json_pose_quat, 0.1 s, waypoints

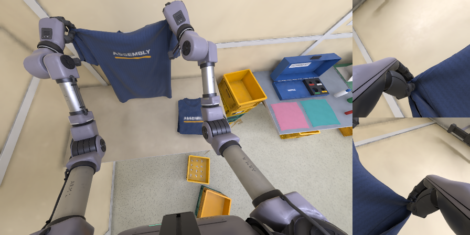R 788 -41 692, 87 6 -50, 44 41 80, 0, tips 14 43 123, 21 55 125, 5 55 125, -11 50 122, -29 51 109. L 787 377 667, 82 0 -58, -57 12 -81, 0, tips 15 -49 121, 22 -60 126, 5 -58 125, -11 -53 122, -29 -54 109. Base. Camera 216 -6 1005, 36 -4 -93, -11 -99 0
{"right": {"position": [0.788, -0.041, 0.692], "rotation": [0.407, 0.459, 0.734, 0.293], "gripper": 0.000, "thumb": [0.014, 0.043, 0.123], "index": [0.021, 0.055, 0.125], "middle": [0.005, 0.055, 0.125], "ring": [-0.011, 0.050, 0.122], "little": [-0.029, 0.051, 0.109]}, "left": {"position": [0.787, 0.377, 0.667], "rotation": [0.345, -0.589, 0.665, -0.305], "gripper": 0.000, "thumb": [0.015, -0.049, 0.121], "index": [0.022, -0.060, 0.126], "middle": [0.005, -0.058, 0.125], "ring": [-0.011, -0.053, 0.122], "little": [-0.029, -0.054, 0.109]}, "base": [0.000, 0.000, 0.000]}

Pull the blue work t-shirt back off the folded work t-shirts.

{"right": {"position": [0.788, -0.041, 0.691], "rotation": [0.406, 0.460, 0.734, 0.292], "thumb": [0.021, 0.081, 0.098], "index": [0.019, 0.032, 0.113], "middle": [0.005, 0.043, 0.119], "little": [-0.029, 0.052, 0.109]}, "left": {"rotation": [0.345, -0.589, 0.665, -0.304], "thumb": [0.022, -0.080, 0.099], "index": [0.020, -0.035, 0.114], "middle": [0.005, -0.045, 0.119], "little": [-0.030, -0.054, 0.109]}}
